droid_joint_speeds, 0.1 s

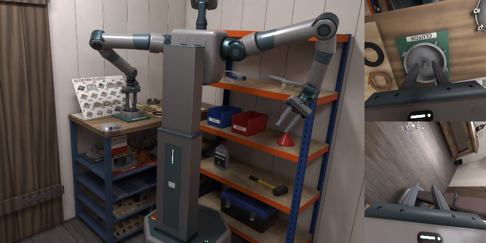R joints 10 112 -76 124 -71 61 -34, 16 -529 1028, -64 30 -71, -31 74 60, 42. L joints 83 130 -131 131 -121 53 -92, 73 564 929, 0 0 -100, -98 21 0, 46. Torso joints 877. Base. Camera -1505 -943 1470, 80 54 -28, 57 -82 4

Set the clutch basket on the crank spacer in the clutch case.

[-0.01, -0.04, -0.01, -0.02, -0.02, -0.01, 0.02, 0.67, -0.14, 0.13, 0.31, 0.13, 0.21, 0.12, -0.11, 0.64, 0.017, 0.000, 0.000, 0.00]
